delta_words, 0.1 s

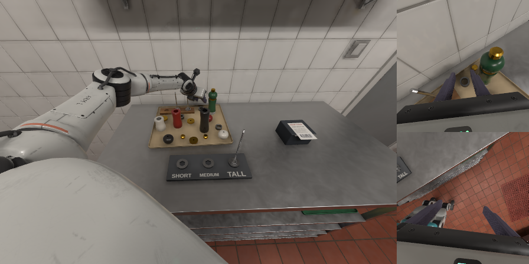R 475 182 -24, 0 100 0, 81 0 -59, 128. L 17 426 750, 31 71 63, 90 0 -44, 46. Base. Head 36 43. Camera 507, 0 68 73, 100 0 0

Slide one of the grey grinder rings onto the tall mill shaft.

R right 0 L down 10 near 1 tipaway 0 B500500500
